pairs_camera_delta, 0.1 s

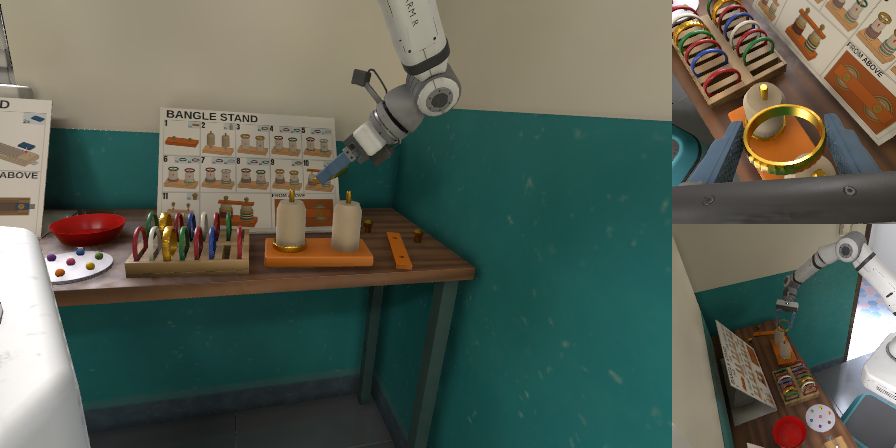R -9 -99 667, -71 50 50, 33 -39 86, 67. Base. Camera 302, 7 -95 -32

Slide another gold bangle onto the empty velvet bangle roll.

position x=+20 y=+3 z=+9 rotation rx=+1.2 ry=+0.2 rz=+9.3 grip=-4 | base forward=+0 left=+0 turn_left=+0.0
